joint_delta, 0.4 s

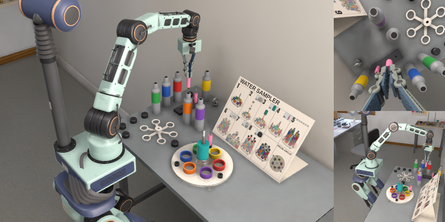R joints -26 36 -19 71 12 74 115, 596 142 241, 1 0 -100, -95 31 -1, 4. Torso joints 293. Base. Camera -561 -1100 1264, 51 62 -59, 77 -64 0

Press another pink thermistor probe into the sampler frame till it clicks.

R501361478644463496460496 B500500500
